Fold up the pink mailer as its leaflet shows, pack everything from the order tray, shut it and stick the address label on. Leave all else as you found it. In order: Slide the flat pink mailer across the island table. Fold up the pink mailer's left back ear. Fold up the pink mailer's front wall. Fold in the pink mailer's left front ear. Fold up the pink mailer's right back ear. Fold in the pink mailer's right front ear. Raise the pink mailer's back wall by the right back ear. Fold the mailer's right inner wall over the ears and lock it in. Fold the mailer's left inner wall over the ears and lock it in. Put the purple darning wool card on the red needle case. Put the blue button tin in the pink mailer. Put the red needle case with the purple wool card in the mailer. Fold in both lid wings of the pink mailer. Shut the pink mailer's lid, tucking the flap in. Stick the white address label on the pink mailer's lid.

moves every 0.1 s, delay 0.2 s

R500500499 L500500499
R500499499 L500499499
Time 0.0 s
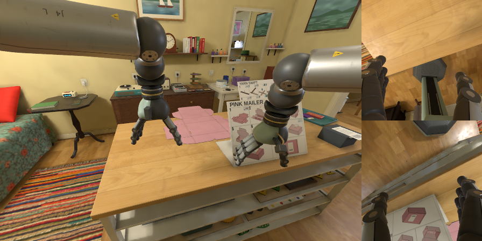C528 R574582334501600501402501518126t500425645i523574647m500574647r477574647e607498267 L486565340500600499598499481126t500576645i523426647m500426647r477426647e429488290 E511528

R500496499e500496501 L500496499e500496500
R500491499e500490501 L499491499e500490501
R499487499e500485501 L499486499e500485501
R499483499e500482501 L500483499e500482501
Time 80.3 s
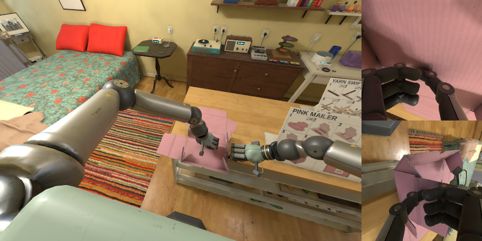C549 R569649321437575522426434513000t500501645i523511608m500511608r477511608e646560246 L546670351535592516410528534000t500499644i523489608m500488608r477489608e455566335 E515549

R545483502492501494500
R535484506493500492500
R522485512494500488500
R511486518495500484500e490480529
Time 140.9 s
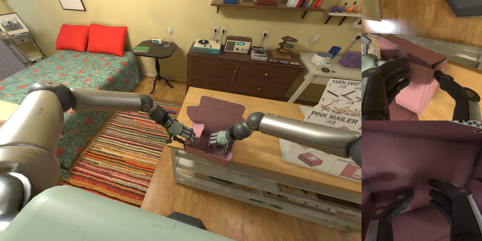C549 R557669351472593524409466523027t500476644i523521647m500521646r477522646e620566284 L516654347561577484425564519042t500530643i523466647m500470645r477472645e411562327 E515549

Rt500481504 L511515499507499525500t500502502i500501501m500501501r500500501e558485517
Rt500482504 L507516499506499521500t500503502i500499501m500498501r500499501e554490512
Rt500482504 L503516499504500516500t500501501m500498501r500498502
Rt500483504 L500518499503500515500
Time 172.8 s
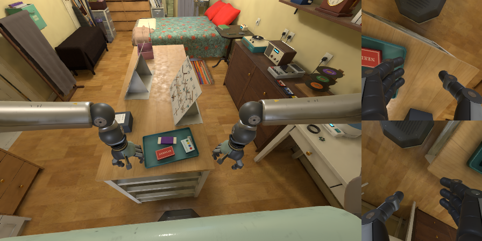C551 R560651314500600500429500571069t500456645i523542647m500543647r477542647e625550302 L449651316500600500406500465064t500541645i523460647m500459647r477460647e387547293 E495550

L517500517501527500500t500502500i500499500r500499500e519497515
L517499518501528500500e518496514
L517500518500528500500e519495514
L517500518500528500500t500501500
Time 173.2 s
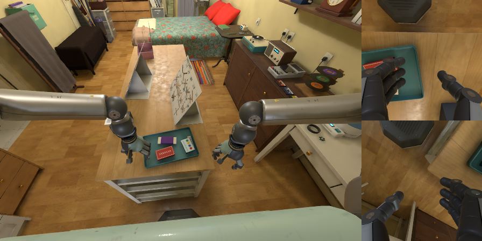C551 R560651314500600500429500571069t500456645i523542647m500543647r477542647e625550302 L455651323500600500400500502062t500540645i523461646m500461647r477461647e394545299 E495550

L516500518500527500500
L516500517500527500500
L517500517500528500500
L517500518500528500500
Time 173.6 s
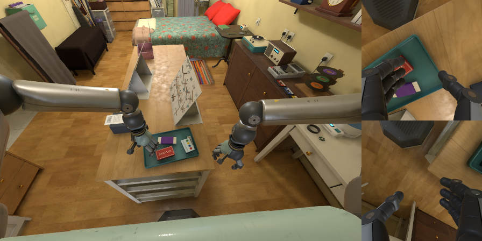C551 R560651314500600500429500571069t500456645i523542647m500543647r477542647e625550302 L463651331500600500410500543062t500541645i523460646m500461647r477460647e403544305 E495550

L516500518501528500500e523492510
L516499518501528500500
L517499517500527500500
L517500517500528500500
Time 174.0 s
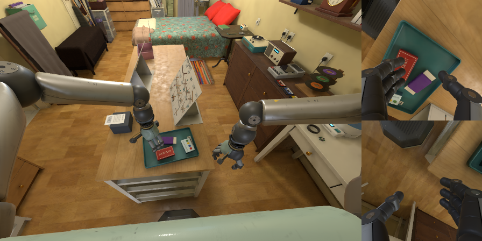C551 R560652314500600500429500571069t500456645i523542647m500543647r477542647e625550302 L470651339500600500436500577062t500541645i523460646m500461647r477460647e413542309 E495550

L517500518500528500500
L516500518500527500500
L516500518500527500500
L516499516501526500500
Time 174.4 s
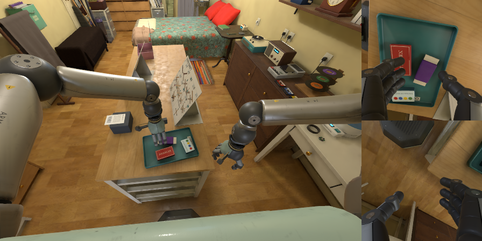C551 R560652314500600500429500571069t500456645i523542647m500543647r477542647e625550302 L478651348500600499474501596062t500541645i523460646m500461647r477460647e424540313 E495550

L509500509501516500500
L502500502
hold
L499500499500500500500
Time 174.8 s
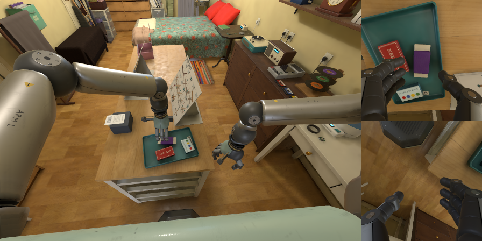C551 R559652314500600500429500571069t500456645i523542647m500543647r477542647e624550302 L483650353500600500503500600062t500541645i523460646m500461647r477460647e432539315 E495550

L500501499
hold
hold
hold
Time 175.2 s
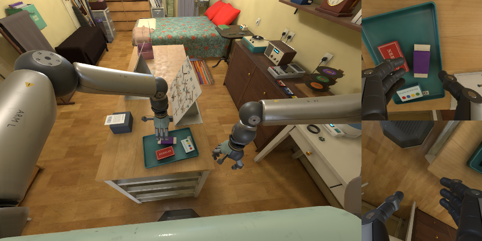C551 R560652314500600500429500571069t500456645i523542647m500543647r477542647e625550302 L483650353500600500503500600062t500541645i523460646m500461647r477460647e433539315 E495550

L498501498
hold
hold
hold
L500518500500499500500t500498500i500503500m500502499r500503500
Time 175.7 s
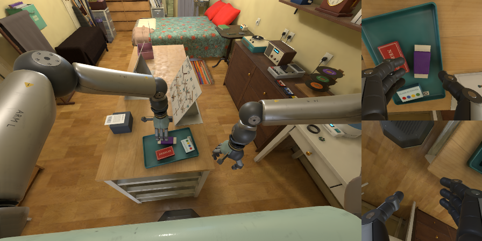C551 R560652314500600500429500571069t500456645i523542647m500543647r477542647e625550302 L483650353500600500503500600062t500541645i523460646m500461647r477460647e433539315 E495550

L501536501500498500500t500496500i500502500r500502500
L501539501t500499500i500501500m500501500r500501500
L501531501501499500500t500498500i500501500m500501500r500501500
L501524500
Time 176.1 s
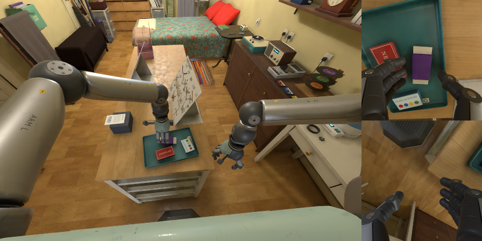C551 R560652314500600500429500571069t500456645i523542647m500543647r477542647e625550302 L483660354499600499501501600059t500539645i523462646m500463646r477462647e435544316 E495550

L499518499
L499510499i500501500
hold
hold
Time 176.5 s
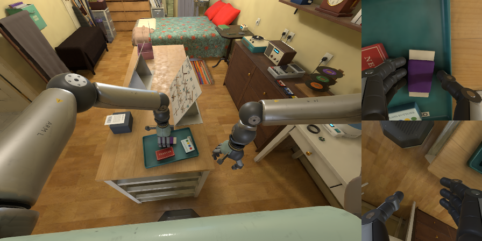C551 R560652314500600500429500571069t500456645i523542647m500543647r477542647e625550302 L483670354499600500501500600058t500538645i523462646m500463646r477463647e437552316 E495550

Lt500498500i500502500m500502500r500502500
Lt500495500i500505500m500505500r500505500
hold
Lt500495500i500505500m500505500r500505500
Lt500495500i500505500m500505500r500505500
Lt500495500i500505500m500505500r500505500
